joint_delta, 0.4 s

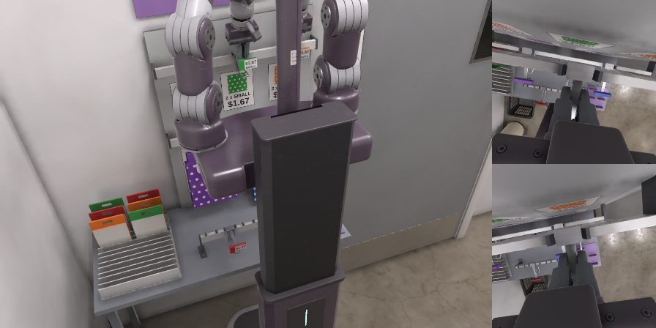R joints 3 -5 17 118 1 38 -3, 392 -206 652, 22 0 -98, -1 -100 0, 12. L joints -37 4 23 98 -11 46 44, 393 -26 651, 22 0 -98, 0 -100 0, 12. Torso joints 988. Base. Camera -819 320 1184, 76 -21 -61, -31 -95 -6

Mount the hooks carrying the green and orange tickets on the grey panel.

R499501501500500499500514 L499501500499500500501515
